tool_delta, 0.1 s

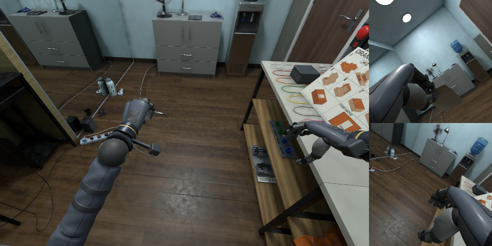R 317 385 281, -23 96 15, -8 -18 98, 66, tips 15 6 125, 21 86 125, 4 87 126, -12 88 122, -28 90 109. L -120 389 450, 17 62 77, -14 79 -60, 0, tips 16 -38 124, 21 -50 125, 4 -52 125, -12 -48 121, -27 -49 109. Base. Head 10 45. Camera 563, 0 71 70, 100 0 0

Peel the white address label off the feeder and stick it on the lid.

R500500500t500500499i500500500m500500500r500500500l500500500 L500500501t499495499i499504499m500501499r500500500l500500500 B447500489
